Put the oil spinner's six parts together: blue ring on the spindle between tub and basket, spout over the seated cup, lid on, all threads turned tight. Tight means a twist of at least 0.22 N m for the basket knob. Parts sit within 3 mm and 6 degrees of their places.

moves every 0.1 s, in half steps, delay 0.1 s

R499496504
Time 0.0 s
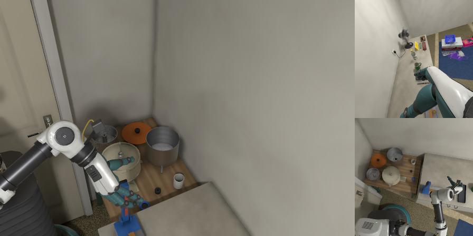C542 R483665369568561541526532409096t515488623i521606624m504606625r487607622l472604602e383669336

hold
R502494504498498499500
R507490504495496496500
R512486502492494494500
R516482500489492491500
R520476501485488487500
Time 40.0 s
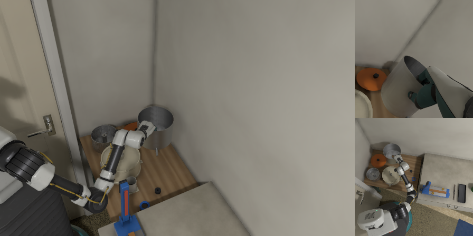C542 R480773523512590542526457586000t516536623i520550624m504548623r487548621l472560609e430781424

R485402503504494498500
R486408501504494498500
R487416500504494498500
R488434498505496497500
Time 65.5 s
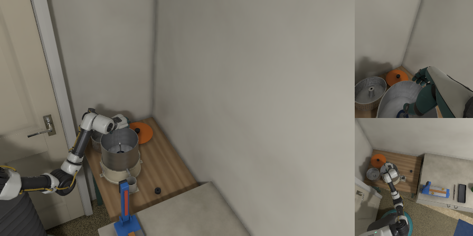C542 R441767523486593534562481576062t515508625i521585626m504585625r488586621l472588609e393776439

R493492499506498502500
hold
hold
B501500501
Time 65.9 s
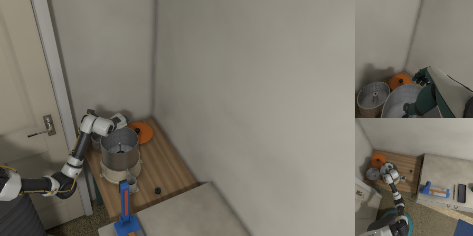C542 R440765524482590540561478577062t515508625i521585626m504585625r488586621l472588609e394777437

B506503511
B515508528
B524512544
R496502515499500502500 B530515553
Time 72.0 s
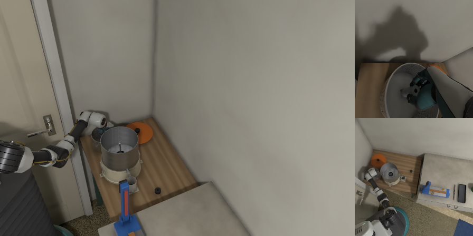C542 R412829565497599487522514597019t516530624i521564626m504565626r488558622l472560610e375777477

R509412508t502520493i499487496m500491497
R515398510497498500500
R519390511497498500500t502521493i500486496m501490497r500499500l500499500
R522390511m501490496
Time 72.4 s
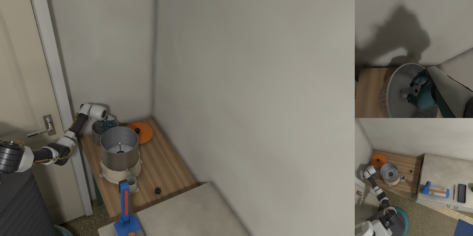C542 R414814567497599486521514597018t515531624i521563626m503565626r488558622l472560610e377774480

R522388511500498500500
R521386510
R520386504500498500500
R523384498
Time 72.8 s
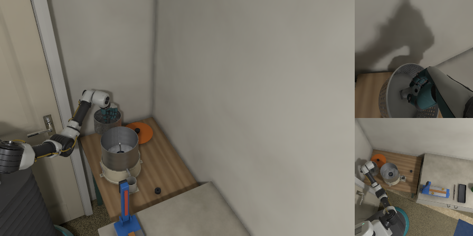C542 R419793569497599485519515597018t515530624i522563626m504564626r488557622l472559610e382765486

R525390492
R529396485
R539404470
R546418458
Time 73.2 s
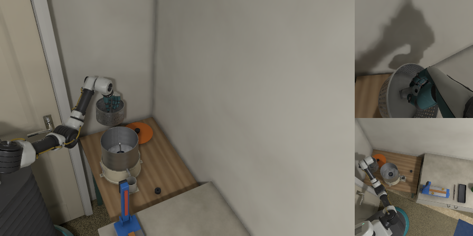C542 R425771568497599485519515597018t515530624i522563626m504564626r488557622l472559610e387755490

R556438443
R563456432500502500500
R564472421
R561482416500502500500
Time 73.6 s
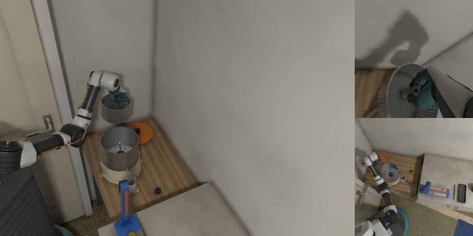C542 R436758558497599486520515597018t515530624i522563626m504564626r488557622l472559610e398751487

R553488406
R543494403
R523502402
R505510405500502500500
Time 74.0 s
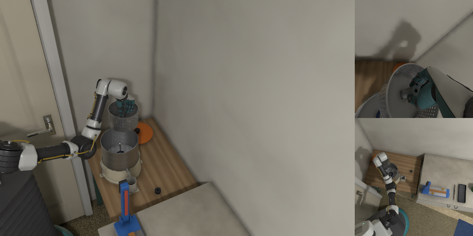C542 R448757539497599486520514597018t515530624i522562626m504564626r488557622l472559610e412756473

R487524416
R476534432500502500500
R472542455
R478542473
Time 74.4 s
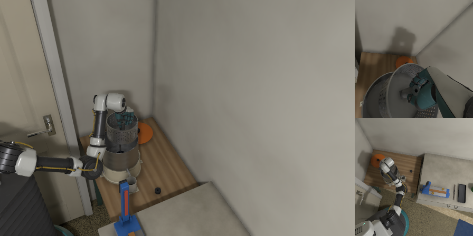C542 R447762522497599486521514597018t515530624i522562626m504564626r488557622l472559610e422763450

R486532488
R494518495
R497506500
hold
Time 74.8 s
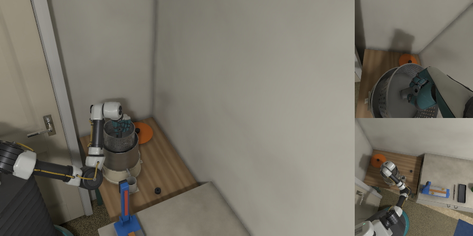C542 R445770519497599486522514597018t515530624i522562626m504564626r488557622l472559610e423766440

hold
hold
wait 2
R496494499t503520493i498486495m501489495
hold
